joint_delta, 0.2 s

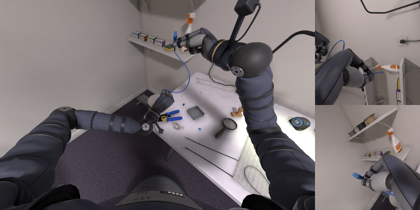R joints 55 29 -27 130 36 -74 101, 531 -48 1184, 36 88 -29, 93 -32 19, 0, tips 15 40 126, 18 52 126, 6 45 63, -10 44 56, -22 42 50. L joints 63 29 -102 112 -57 -64 57, 553 -29 929, 100 -2 -9, -3 81 -58, 0, tips 15 -41 124, 16 -53 125, 6 -45 64, -10 -43 56, -22 -42 51. Torso joints 615. Base. Head 2 50. Camera 128 3 1323, 65 3 -76, 4 -100 0

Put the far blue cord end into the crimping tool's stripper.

R423546509520522600429500t503514495i501487495m500500500r500500500l500500500 L553535485544574567452500t501490497i502509497m500500500r500501500l500500500 B500500500
